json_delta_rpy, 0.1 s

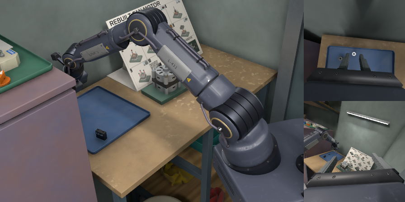R 349 -120 489, 55 83 -7, 78 -48 39, 110. L 556 632 66, 37 23 -90, 54 -84 0, 31. Base. Camera -668 588 857, 80 -18 -58, -25 -97 -5

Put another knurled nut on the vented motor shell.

{"left": {"position": {"x": 3.9, "y": 2.3, "z": -5.9}}}
